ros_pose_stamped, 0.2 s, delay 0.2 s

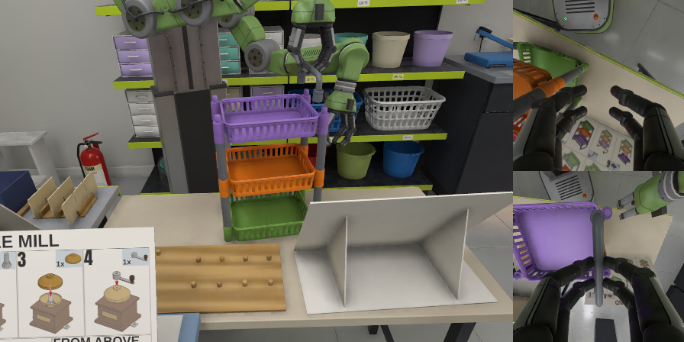R 473 183 437, 4 -2 -100, 25 97 -1, 7, tips 19 -11 145, 18 12 146, -18 12 146, -18 -11 145. L 398 321 186, 10 -24 -96, 1 97 -25, 33, tips 18 25 147, 18 -25 146, -18 -25 147, -18 25 147. Base. Camera 1162 -244 613, -80 33 -50, 39 92 -3
right_pose: {position: {x: 0.4735, y: 0.1827, z: 0.4373}, orientation: {x: 0.128, y: 0.992, z: -0.008, w: 0.021}}
right_gripper: {position: 0.0070}
right_thumb: {thumb_x: 0.0187, thumb_y: -0.0110, thumb_z: 0.1452}
right_index: {index_x: 0.0184, index_y: 0.0120, index_z: 0.1455}
right_middle: {middle_x: -0.0184, middle_y: 0.0117, middle_z: 0.1455}
right_ring: {ring_x: -0.0184, ring_y: -0.0113, ring_z: 0.1452}
left_pose: {position: {x: 0.3978, y: 0.3205, z: 0.1861}, orientation: {x: -0.003, y: 0.991, z: -0.124, w: 0.052}}
left_gripper: {position: 0.0334}
left_thumb: {thumb_x: 0.0184, thumb_y: 0.0246, thumb_z: 0.1466}
left_index: {index_x: 0.0184, index_y: -0.0249, index_z: 0.1464}
left_middle: {middle_x: -0.0184, middle_y: -0.0251, middle_z: 0.1467}
left_ring: {ring_x: -0.0184, ring_y: 0.0250, ring_z: 0.1466}
base: {forward: 0.0000, left: 0.0000, turn_left: 0.000}

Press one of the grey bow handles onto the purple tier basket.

right_pose: {position: {x: 0.4672, y: 0.2038, z: 0.4277}, orientation: {x: 0.125, y: 0.992, z: -0.003, w: 0.022}}
right_gripper: {position: 0.0000}
right_thumb: {thumb_x: 0.0190, thumb_y: 0.0149, thumb_z: 0.1293}
right_index: {index_x: 0.0184, index_y: -0.0270, index_z: 0.1188}
right_middle: {middle_x: -0.0184, middle_y: -0.0272, middle_z: 0.1186}
right_ring: {ring_x: -0.0184, ring_y: 0.0277, ring_z: 0.1188}
left_pose: {position: {x: 0.3977, y: 0.3205, z: 0.1861}, orientation: {x: -0.003, y: 0.991, z: -0.124, w: 0.052}}
left_index: {index_x: 0.0184, index_y: -0.0247, index_z: 0.1464}
left_middle: {middle_x: -0.0184, middle_y: -0.0253, middle_z: 0.1470}
left_ring: {ring_x: -0.0184, ring_y: 0.0251, ring_z: 0.1466}
base: {forward: 0.0000, left: 0.0002, turn_left: 0.000}
